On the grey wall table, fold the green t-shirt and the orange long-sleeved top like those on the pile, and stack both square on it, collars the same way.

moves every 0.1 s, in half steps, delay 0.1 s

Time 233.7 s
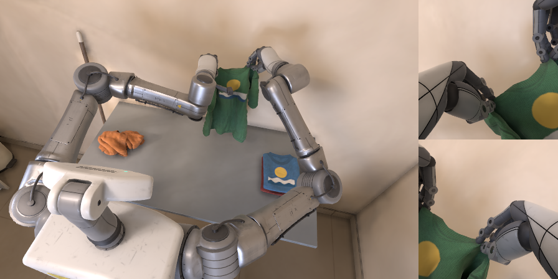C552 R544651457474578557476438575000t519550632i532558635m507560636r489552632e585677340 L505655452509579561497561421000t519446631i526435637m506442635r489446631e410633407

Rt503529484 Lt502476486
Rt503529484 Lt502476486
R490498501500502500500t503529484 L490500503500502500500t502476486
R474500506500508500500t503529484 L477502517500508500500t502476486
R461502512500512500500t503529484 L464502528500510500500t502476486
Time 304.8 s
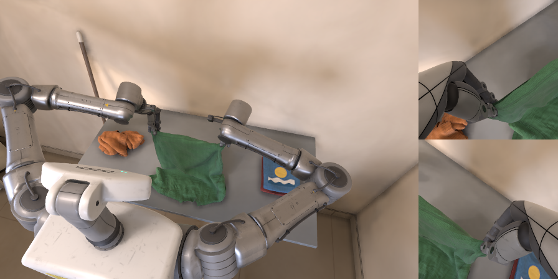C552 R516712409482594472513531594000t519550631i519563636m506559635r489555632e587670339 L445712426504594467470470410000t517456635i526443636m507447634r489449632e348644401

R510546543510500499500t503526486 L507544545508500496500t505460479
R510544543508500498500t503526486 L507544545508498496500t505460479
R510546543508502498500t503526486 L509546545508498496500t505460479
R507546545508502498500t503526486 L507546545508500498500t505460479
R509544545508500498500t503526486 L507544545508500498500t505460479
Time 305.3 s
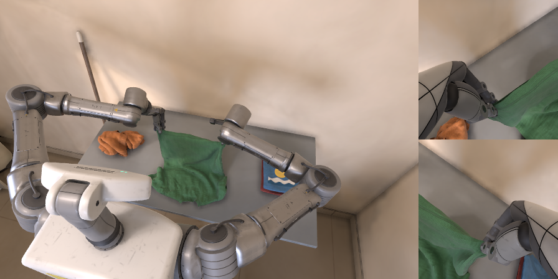C552 R518723420483596477513525596000t519550631i519563636m506559635r489555632e584677341 L447723437506596473470476408000t517456635i526443636m507447634r489449632e350652403

R510544543508500498500t503526486 L507544545508500496500t505460479
R510544543510500499500t503526486 L509544545508500496500t505460479e521532511
R508544543510500499500t503526486 L507544545508498496500t505460479
R512544543508502498500t503526486 L509542545508498496500t505460479
R511542545506502498500t503526486 L509542545508500498500t505460479
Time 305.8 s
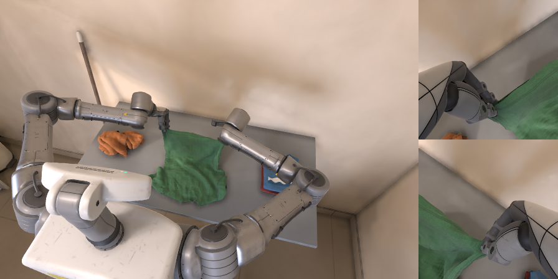C552 R520735432484597483513519597000t519550632i519563636m506558635r489555632e580686344 L450735449508597478469481407000t517456635i526443636m507447634r489449632e355661405

R511542545506500498500t503526486e477520519 L509542545506500498500t505460479
R511542545508500498500t503526486e477520519 L509542545506500498500t505460479
R512542543t503526486r500499500 L510542543506500498500t505460479
R512542543506500498500t503526486 L510542543506500496500t505460479
R512540543508500498500t503526486 L509542545506498496500t505460479
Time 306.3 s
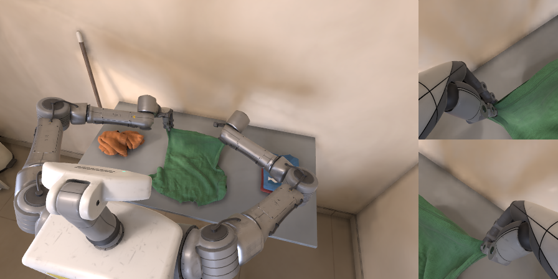C552 R523748444485598487514515598000t519550632i519563636m506558635r489555632e574691348 L452747461508598482468486406000t517456635i526443636m507447634r489449632e362670407

R511542545t503526486 L509542545506498498500t505460479
R511542545506502500500t503526486 L511540545506500498500t505460479
R511542545508502500500t503526486 L509540547508500498500t505460479e546530505
R513540545508500498500t503526486 L509540549t505460479
R515538547506500498500t503526486 L511538551506498496500t505460479
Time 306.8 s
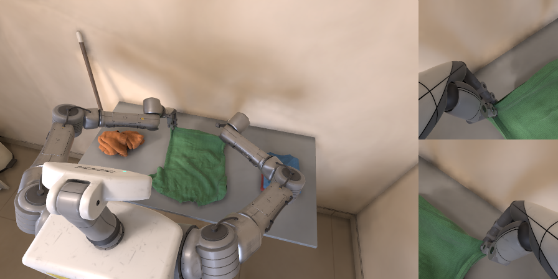C552 R526760456485598492514510598000t519550632i519563636m506558635r489554632e567698353 L455759474510599486468490406000t517456635i526443636m507447634r489449632e371679408

R515538549506500498500t503526486 L511536551506498496500t505460479
R511534545506502498500t503526486 L507532545508500498500t505460479
R506516526t503526486 L505516524t505460479
Rt503526485 L500502506t505460479
Rt503526485 Lt505460479
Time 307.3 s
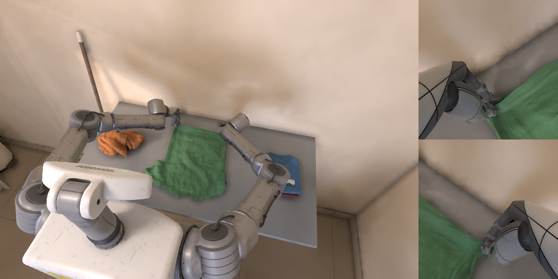C552 R529769468485599495514507599000t519550632i519563636m506558635r489554632e557701360 L458769485511599490468494405000t517456635i526443636m507447634r489449632e382686408

Rt503526486 Lt505460479
Rt503526486 Lt505460479
Rt503526486 L500498500t505460479
Rt503526486 L500498500t505460479
Rt503526486 L500498500t505460479
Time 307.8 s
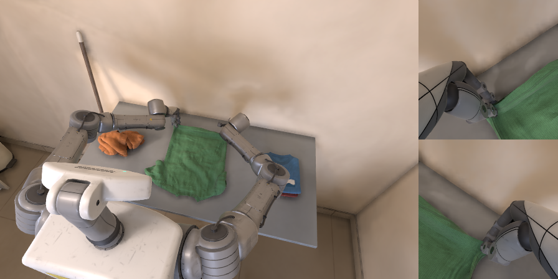C552 R529769468486599496514506599000t519550632i519563636m506558635r489554632e557701359 L458768485511599491468495405000t517456635i526443636m507447634r489449632e382686408

Rt503526486 Lt505460479
Rt503526485 Lt505460479
Rt503526485 Lt505460479
Rt503526486 Lt505460479m498510495
R502500500t502521489i503479491m500493496r500502500 L498500500t504466483i494521490m498507496r500498500
R504504502t500508497i504486495m500497498r500504500 L496502504t502479492i496513495m499504499
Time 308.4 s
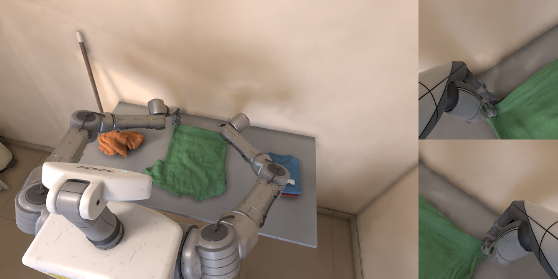C552 R529769468486599496514506599000t519550631i519563636m506558635r489554632e557701360 L458768486511599491468495405000t517456635i526443636m506447634r489449632e382686408

R506504506t498491502i504498499m501504500r500508500 L498502508t500497498i499500499m500496500r500494500
R507500510t498488503i501500499m501502500r500505500 L497500512t500500499i499500499m501497501r500497500
R511496513502500500500t497486503i501501499m501504500r500506500 L499496516t500501499i499498499m501494501r500495500
R515494515504500500500t499492502i501501501m500501501r500502500 L499494518502500498500i499501498r500498500
R517492515508500498500t499495500i500504500m500504500r500505500 L499492520506500498500t500503499i499498498m500494500r500495500
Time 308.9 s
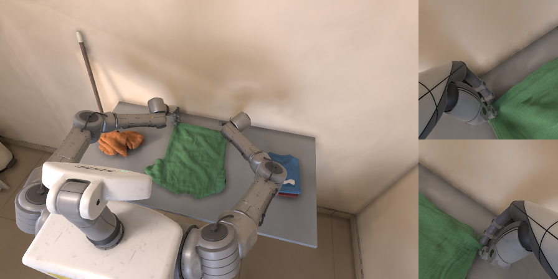C552 R532770471485599496514506599008t516538634i525562635m507562635r489562631e554701362 L458769490512599491468495405000t517457634i525441636m507442635r489443631e386687408

R515490517510500499500t499495500i500506500m500506500r500507500 L497490520508498496500t499507499i499494498m500493500r500493500
R511476513510500497500t499492500i500510500m500510500r500510500 L497476516512500497500t498511499i499488499m500492500r500491500
R508456508512500497500t500497500i500504500m500504500r500504500e510486501 L495458510514500497500t499505500i500494501m500497500r500497500
R502448496512500499500i500501500 L494450496512500497500t499503501i501497502m500498500r500496500
R497450480510500499500t500501500i500499500m500499500r500499500 L493452480508500496500t500502501i501498501m500496500r500495500e464482502
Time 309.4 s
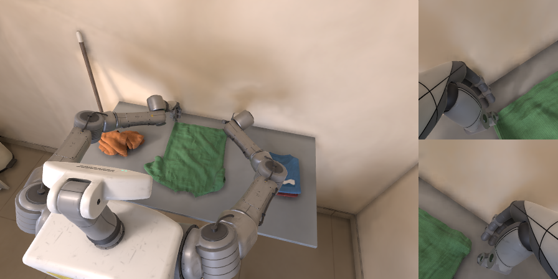C552 R535763476487599505514496599024t515531635i525570635m507571635r489571631e558699360 L457763495514599500469505405017t516466634i524432635m507434635r489435631e382686408

R494456472508500498500t499497500i500504500m500504500r500504500 L492456471506500496500t499506500i500494500m500493500r500492500e460484500
R492458469508500500500t499494500i500506500m500506500r500507500 L492456469506500496500t499508500i500492500m500491500r500491500e460484498
R490456459506500500500r500506500 L488456457506500496500
R489454441504498500500m500503500 L481454443
R488452427504498500500 L476452430504500498500
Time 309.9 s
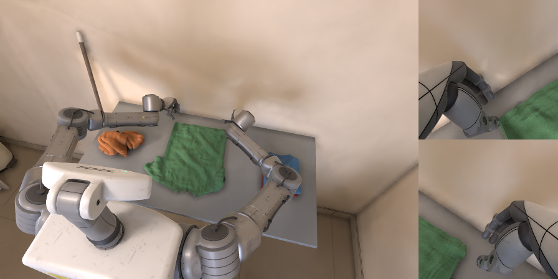C552 R534752468488599513514489598033t515526634i525575635m507575635r489576631e569698351 L455751487517598507469512406033t515474634i525425635m507425635r489424631e367681407

R488450425504500500500 L476452428
R491464445502500500500 L483466447502500498500
L493486476
L500500496498502500500
R500502502 L500502502
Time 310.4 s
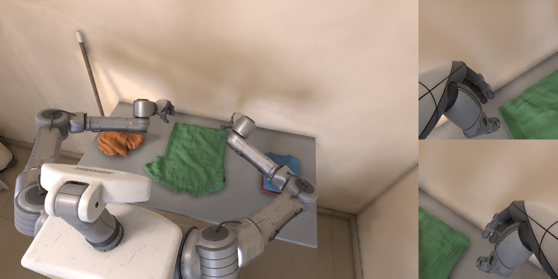C552 R532743455488598516514486598034t514526634i525576635m507576635r489577631e576698343 L451743475518598510470515406034t514475634i525424635m507424635r489424631e357679404

hold
hold
hold
Re500500508 Le506500504
Re502502508 Le506502506
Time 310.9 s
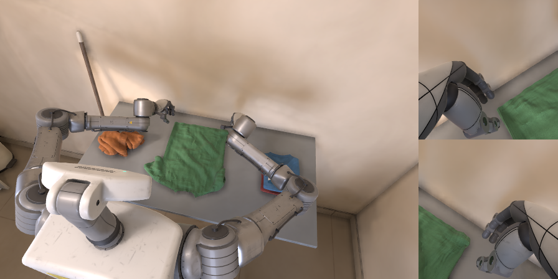C552 R532743455488598515514487598034t514526634i525576635m507576635r489577631e576697343 L451743475518598509469514406034t514475634i525424635m507424635r489424631e357679404

R500498500e502508508 L500498500e504506504
Re502510508 Le504508504
Re502514508 Le504510504
Re502516508 Le502512504
Re502516508 Le502512504
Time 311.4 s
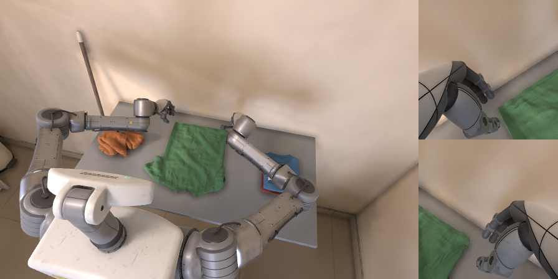C552 R532744456488598515514487598034t514526634i525576635m507576635r489577631e578700344 L451743475518598509469514406034t514475634i525424635m507424635r489424631e356681405

R498496498e502518508 L498496498e502514504
Re501518510 Le502516504
Re501520510 Le504516504
R500496498e501520510 Le504516504
Re501520510 Le504518502
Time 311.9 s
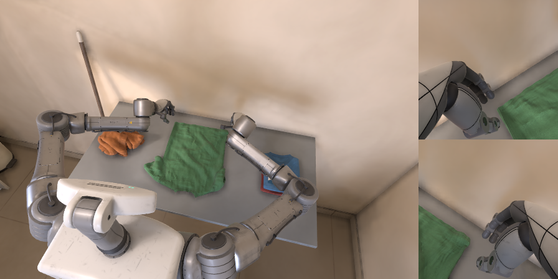C552 R532744456488598515514487598034t514526634i525576635m507576635r489577631e579704345 L451743475518598509469514406034t514475634i525424635m507424635r489424631e355684405

Re501520510 Le504520502
Re499520510 Le504518502
Re499520510 Le506518502
Re500520508 Le506518502
R498498498e497520510 Le506518502
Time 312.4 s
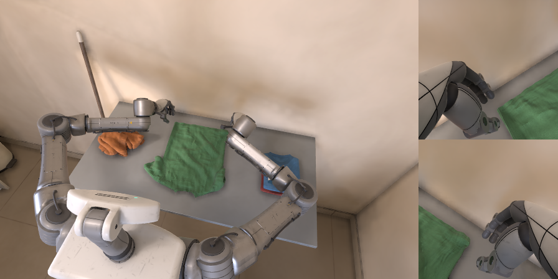C552 R532743456488598515514487598034t514526634i525576635m507576635r489577631e580709346 L451743475518598509469514406034t514475634i525424635m507424635r489424631e355688405

Re498518508 L500498498e506516502
Re498516508 Le506516502
Re498516508 Le506514500
hold
R500500498e498512506 Le506512502
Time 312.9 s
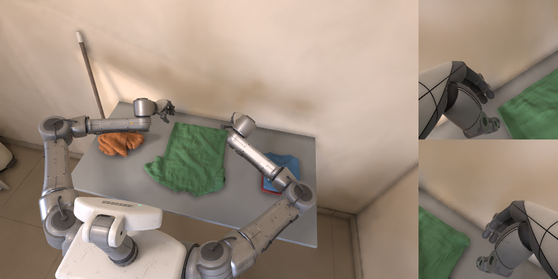C552 R532743456488598515514487598034t514526634i525576635m507576635r489577631e580713347 L451743475518598509469514406034t514475634i525424635m507424635r489424631e354691405

Re496510508 L498498498
hold
hold
hold
hold
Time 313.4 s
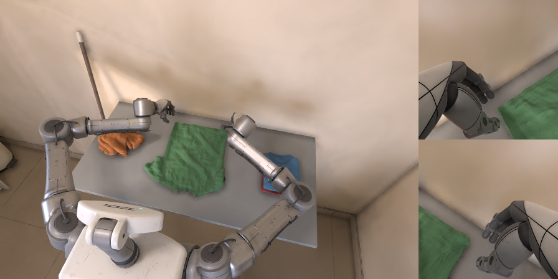C552 R532743456488598515514487598034t514526634i525576635m507576635r489577631e580715348 L451743475518598509469514406034t514475634i525424635m507424635r489424631e354693405

hold
B506499502
B517498506
B527498509
B528498509
B522498507
